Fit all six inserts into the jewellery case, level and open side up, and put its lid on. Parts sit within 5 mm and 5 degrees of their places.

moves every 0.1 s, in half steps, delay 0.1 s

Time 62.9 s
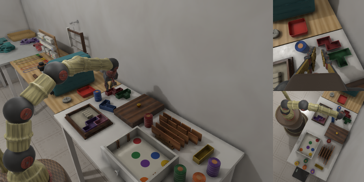C531 R437690586475585547589500546020e395603470

R522536549512472508500
R513542536509480505500
R507542516
R502528504
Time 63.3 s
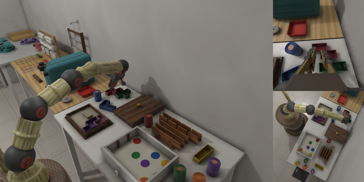C531 R442696597461580546578501563020e406619482

R500510496503500501500
hold
hold
hold
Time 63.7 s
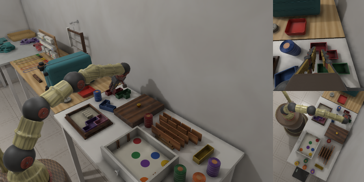C531 R442700597460579547577501564020e407622483

R500508500501502497500
R498520501
R496528502
R498526501502500499500
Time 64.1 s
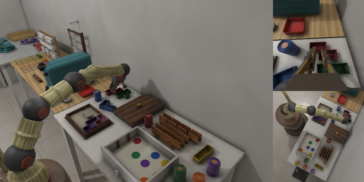C531 R442704598461579548577500564020e407623483

R498516501
R497508499
R497500499
hold
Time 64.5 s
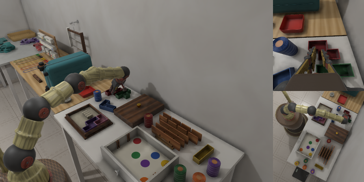C531 R441707599462579548577499564020e407624484

hold
R501496497500500500480
hold
hold
hold
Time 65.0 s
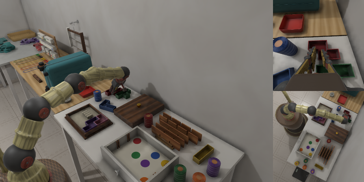C531 R442708599462579548577499564019e407625484

R498494496
hold
hold
hold
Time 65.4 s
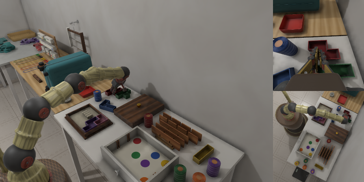C531 R441708599462579548577499564002e407625484

hold
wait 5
R500494496
hold
hold
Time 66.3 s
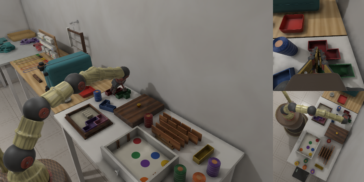C531 R441708599462579548577499564001e407624484

hold
R499472498
R499446498
R499412498
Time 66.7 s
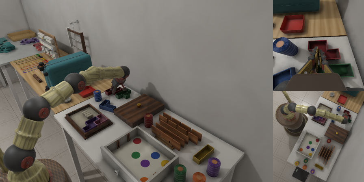C531 R442703599462579548577499563001e407622483

R498398495
R495388489500504500500
R492390482500508500500
R479418461500518500500
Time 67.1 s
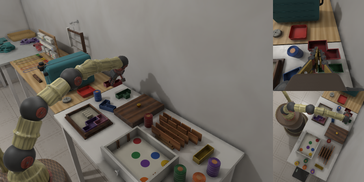C531 R441683597463579549579499561001e403613479

R466452443500528500500
R457480427500536500500
R455490422500538500500
R455496422498538501500
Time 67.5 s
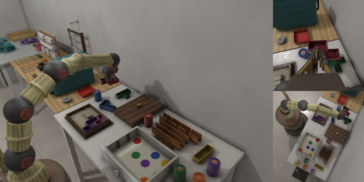C531 R434676587474578556590498545001e394599467

R455500422498538501500
R457498421498538501500
R456498419498538501500
R457494421498540501500
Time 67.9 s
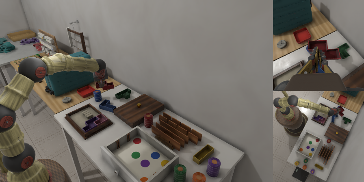C531 R425677571490578561598498519001e379587449

R455496422497540499500
R455496422498538501500
R455498422498538501500
R457498423498538501500
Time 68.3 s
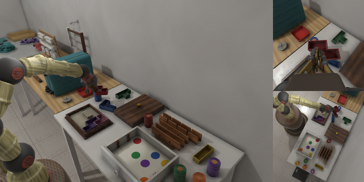C531 R416677556507578562600499491001e366579432

R461496425498538501500
R463496431498534501500
R466496436498532501500
R465498441498530501500
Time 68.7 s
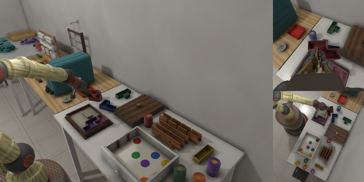C531 R407677540523578558593499464001e356572415

R465496439498530501500e480496450
R465496435498532501500e483504446
R462498427498536501500
R460502424500540500500
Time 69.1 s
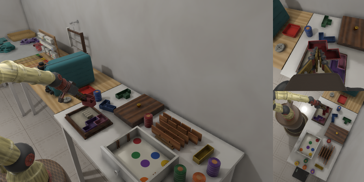C531 R399677527535579551583499444001e351573403

R460514424499540498500
R462536427500538500500
R471558443498528501500
R482566464498518501500
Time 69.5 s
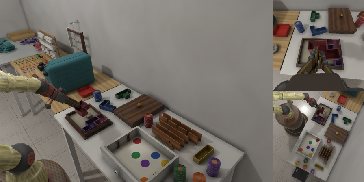C531 R392682514546578542568499427001e352578395

R492560482
R497544493501504502500
R498524496
hold
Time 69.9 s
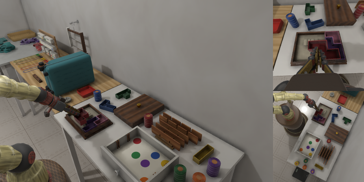C531 R390694511548579539564499423001e353581398

hold
hold
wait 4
R499498498
hold
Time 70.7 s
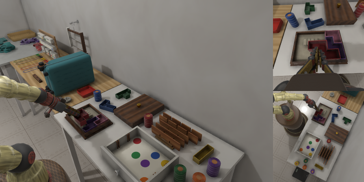C531 R390694511548579539564499423001e353581398

hold
R501496497
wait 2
R502498499
R502502499502502499500
R504504498
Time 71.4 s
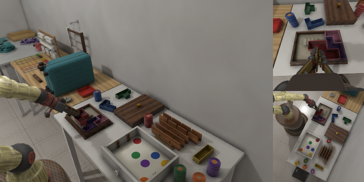C531 R390695512548579539564499423001e353582398

R502504499
R501506497501500502500
R501510497
R500516496
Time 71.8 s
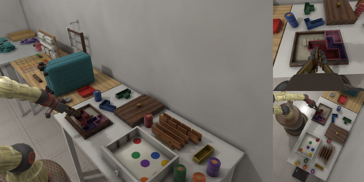C531 R391696512548579539563500423001e353582400

R501520497
R500522496
R502522495
R502518495
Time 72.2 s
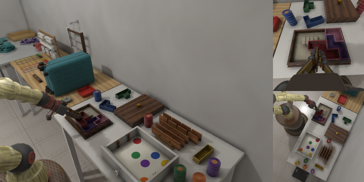C531 R391701512548579539563500422001e353584401

R502516495
R501510497
R501506497
hold
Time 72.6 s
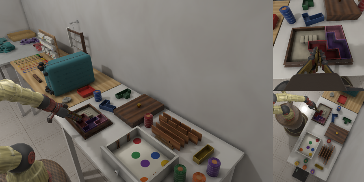C531 R391704511548579539563500423001e353585403

hold
R499498498500500500510
R499498498500500500508
hold
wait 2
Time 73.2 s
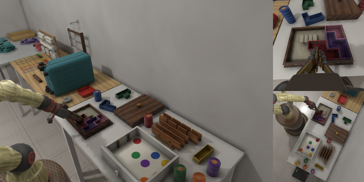C531 R391705511548579539563500422001e353586403

hold
hold
R501480497
R501456497500500500506
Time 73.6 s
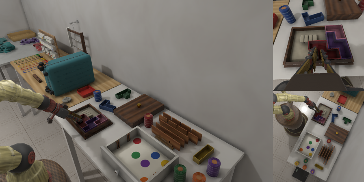C531 R391705511548579539563500423014e353586403

R503428503
R511410510
R532420534502500499500
R557452560503500497500
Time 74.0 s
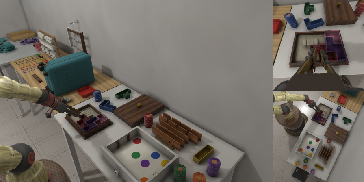C531 R392693512548579539563500423014e352581398

R573484582
R578496588503500497500
R580496587505500496500
R578496584504500494500
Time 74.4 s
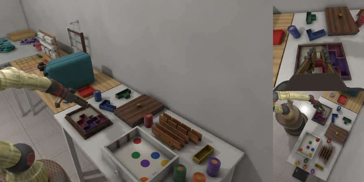C531 R405687527549578540563500423020e354579412

R576494585504500494500
R577496586506498493500
R578496588
R577496586505498496500
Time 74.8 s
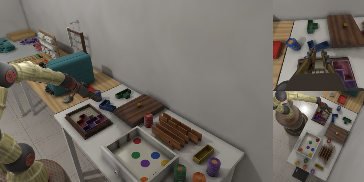C531 R421687545551576541563500423020e359582430

R577496586505500496500
R579496586507500495500
R577496586507500495500
R577496586
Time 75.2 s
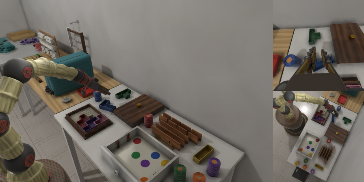C531 R437687563552574543564500423020e367586447

R577496586504498494500
R578496588506498493500
R576502585
R574510583505500496500
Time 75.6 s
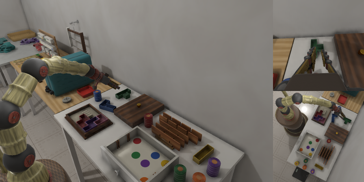C531 R455687583554571545564499423020e378595466

R563528569505500496500
R543548549
R524554525
R508546509
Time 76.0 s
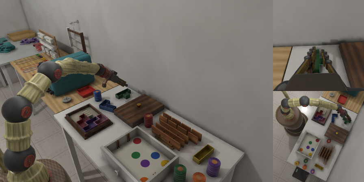C531 R466695596555570545564499423020e385606477

R500528500
R499512498
R499500498
hold
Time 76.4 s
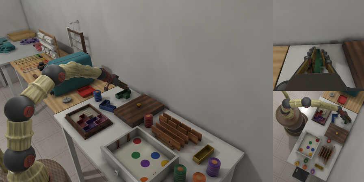C531 R467700596556569546564500423020e386608478

hold
hold
R501498497
R505510498502500499500
R510522498
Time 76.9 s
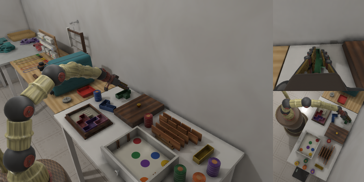C531 R467700596556569546564500423020e386609478

R512528497
R509522500
R504514500
R501510497
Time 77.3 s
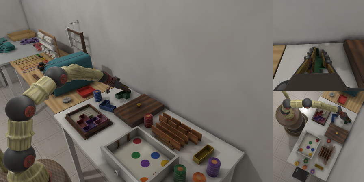C531 R469706597556569547564500423020e387612480

hold
hold
R499496498
R499496498500500500480
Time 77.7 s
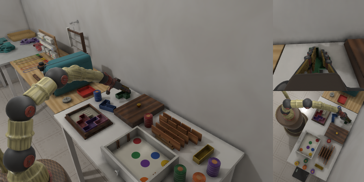C531 R469708597556568547564500423020e387613480

hold
hold
hold
hold
hold
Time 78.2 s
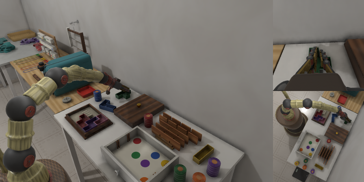C531 R469708597556569547564500423005e387613480

hold
hold
hold
hold
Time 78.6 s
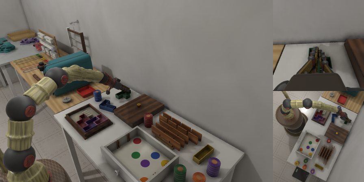C531 R469708597556569547564500423002e387613480

hold
hold
R498474496
R494452492498496501500
R477428482494488507500
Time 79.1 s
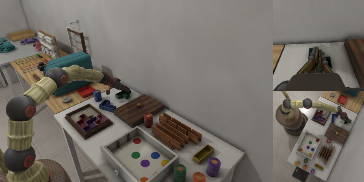C531 R469707597556569547564500423001e387613480

R460426467488480512500
R447440460485474515500
R441466454481470517500
R437486451481468517500
